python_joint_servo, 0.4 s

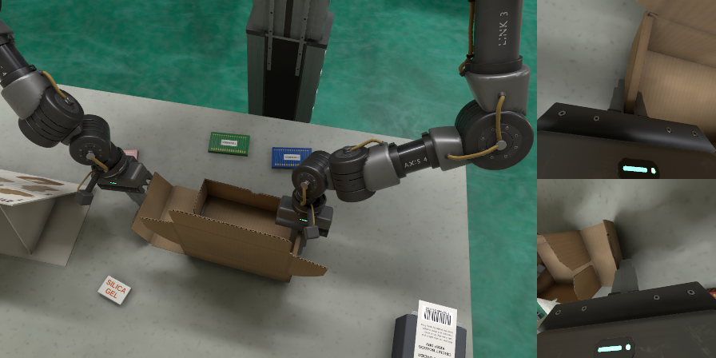R joints 47 43 -95 92 -33 -21 125, 427 -219 51, 16 34 -93, -3 -94 -35, 0. L joints 38 25 -93 90 -21 -61 110, 440 134 24, 45 -1 -89, -3 -100 0, 9. Torso joints 938. Base. Camera 721 105 943, -42 -7 -90, -22 97 3
right.servo_j([0.824, 0.742, -1.663, 1.613, -0.569, -0.362, 2.177])
right.gripper.move(0.000)
left.servo_j([0.660, 0.445, -1.626, 1.565, -0.362, -1.069, 1.914])
left.gripper.move(0.009)
torso.move(0.938)
base.move(0.000, 0.000, 0.000)

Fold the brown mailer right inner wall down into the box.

right.servo_j([0.795, 0.752, -1.643, 1.595, -0.514, -0.331, 2.135])
right.gripper.move(0.014)
left.servo_j([0.657, 0.445, -1.605, 1.558, -0.388, -1.066, 1.917])
left.gripper.move(0.004)
torso.move(0.936)
